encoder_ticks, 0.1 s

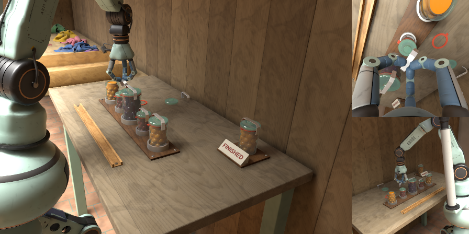R joints -34 11 115 -9 46 37, 334 229 137, 1 -1 -100, 100 5 1, 7, tips 0 -17 133, 5 5 132, -9 5 131. Torso joints 216. Base. Camera -39 -840 491, 45 79 -42, 87 -49 2
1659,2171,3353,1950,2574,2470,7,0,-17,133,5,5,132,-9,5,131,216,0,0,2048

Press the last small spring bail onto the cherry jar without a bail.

1652,2180,3365,1952,2552,2501,0,0,-14,131,2,1,130,-7,3,129,216,0,0,2048
